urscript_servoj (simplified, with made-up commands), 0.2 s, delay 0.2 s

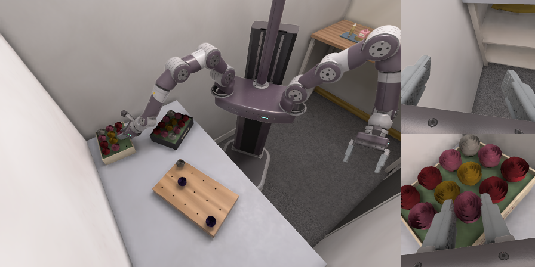R joints 32 34 46 62 -100 36 -48, 478 -603 96, 18 -79 -58, -98 -22 0, 34. L joints 76 30 -4 130 77 50 3, 304 483 176, 75 -8 -65, -40 -85 -35, 94. Torso joints 671. Base. Camera 929 93 904, -57 -29 -77, -39 92 -5
right: servoj([0.5625, 0.5978, 0.7985, 1.0844, -1.7425, 0.6239, -0.8312])
right: rq_move(163)
left: servoj([1.3350, 0.5303, -0.0659, 2.2722, 1.3518, 0.8760, 0.0481])
left: rq_move(0)
set_torso([0.671])
set_base([0.000, 0.000, 0.0000])

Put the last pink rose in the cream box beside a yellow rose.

right: servoj([0.5627, 0.6206, 0.8122, 1.0631, -1.7649, 0.6264, -0.8043])
right: rq_move(168)
